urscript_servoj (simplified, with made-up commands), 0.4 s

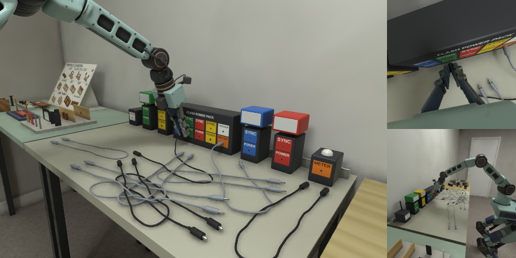R joints -20 46 -23 76 24 36 -10, 743 60 56, 44 0 -90, 0 -100 0, 13. Torso joints 223. Base. Camera 115 -565 312, 71 65 -27, 68 -74 2
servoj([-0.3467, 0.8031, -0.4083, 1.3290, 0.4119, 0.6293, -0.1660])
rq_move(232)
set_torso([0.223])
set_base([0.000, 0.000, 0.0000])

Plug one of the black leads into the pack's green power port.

servoj([-0.3283, 0.8480, -0.4075, 1.2435, 0.4106, 0.6688, -0.1532])
rq_move(255)
set_base([0.000, 0.000, 0.0001])
